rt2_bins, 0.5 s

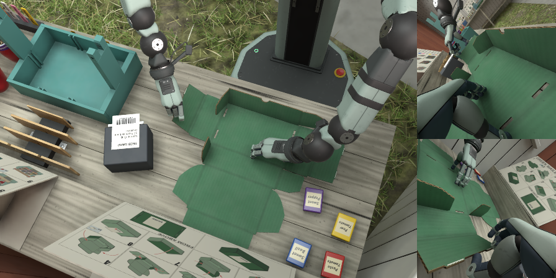R 519 -209 55, 12 9 -99, 80 58 15, 26, tips 18 13 90, 13 66 91, 5 37 63, -8 34 56. L 544 72 13, 1 -3 -100, -2 100 -3, 81, tips 13 7 102, 18 -89 104, 4 -88 105, -11 -90 102. Base. Camera 920 149 1111, -30 -22 -93, -36 93 -10

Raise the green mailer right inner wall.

0 129 177 163 128 128 128 181 124 127 128 128 128 128 128 128 128 128 128 128 128 128 128 128 128 128 0 129 128 128 128 128 128 128 127 128 128 128 128 128 128 128
